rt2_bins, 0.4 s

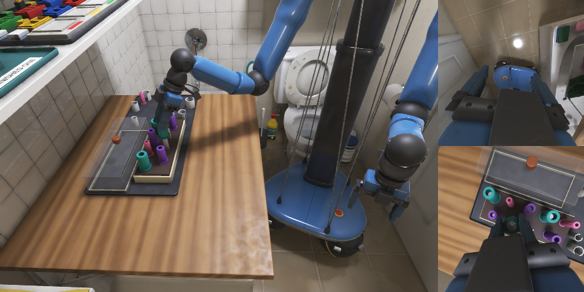R 535 -540 165, 41 -29 -87, -58 -81 0, 35. L 510 150 55, 0 0 -100, 0 -100 0, 94. Camera 1078 -10 683, -66 -37 -66, -46 89 -4

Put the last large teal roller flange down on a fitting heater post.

0 129 128 108 128 128 128 168 128 128 128 128 128 128 0
